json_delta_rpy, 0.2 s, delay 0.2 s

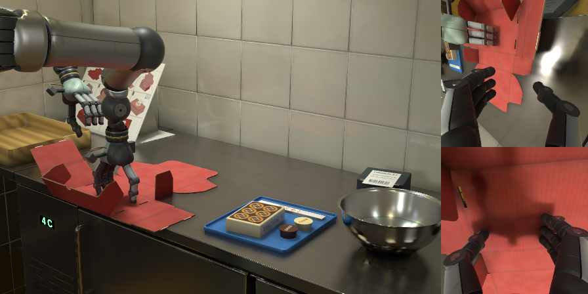R 537 -27 19, 0 1 -100, -1 100 1, 90, tips 0 -55 144, 23 52 146, 0 52 146, -23 53 146. L 631 219 143, -11 -56 -82, -4 83 -56, 66, tips 0 42 145, 23 -41 147, 0 -41 147, -23 -41 147. Base. Camera -558 -1325 632, 73 63 -28, 65 -76 0

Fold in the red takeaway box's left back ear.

{"right": {"grip": 0.70}, "left": {"position": {"x": 0.2, "y": -2.3, "z": -4.5}, "grip": 0.58}}
